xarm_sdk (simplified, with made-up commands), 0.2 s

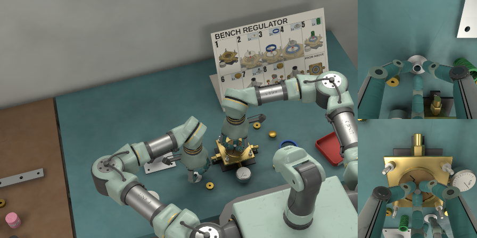R 481 -2 67, 0 0 -100, -87 50 0, 8, tips 0 -11 146, 11 6 147, -11 6 147. L 439 153 28, 0 0 -100, 86 50 0, 20, tips 0 18 146, 15 -9 146, -16 -8 146. Base. Camera -473 340 1523, 61 -10 -79, -26 -96 -7
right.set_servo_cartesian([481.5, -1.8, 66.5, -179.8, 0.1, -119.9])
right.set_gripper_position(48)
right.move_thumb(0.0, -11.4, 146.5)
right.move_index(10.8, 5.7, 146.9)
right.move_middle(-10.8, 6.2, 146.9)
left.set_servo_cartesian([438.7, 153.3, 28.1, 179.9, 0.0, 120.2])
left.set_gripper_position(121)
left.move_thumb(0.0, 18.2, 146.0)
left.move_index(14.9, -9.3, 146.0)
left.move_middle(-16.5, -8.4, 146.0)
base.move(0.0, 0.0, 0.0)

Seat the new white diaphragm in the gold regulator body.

right.set_servo_cartesian([481.4, -2.0, 65.6, -179.8, 0.2, -119.9])
right.set_gripper_position(0)
right.move_thumb(0.0, -6.9, 144.6)
right.move_index(4.0, 2.8, 143.2)
right.move_middle(-4.2, 2.4, 144.0)
left.set_servo_cartesian([434.1, 171.3, 52.8, 179.9, 0.0, 120.2])
left.set_gripper_position(135)
left.move_thumb(0.0, 19.4, 146.0)
left.move_index(16.2, -9.8, 146.1)
left.move_middle(-17.3, -9.2, 146.0)
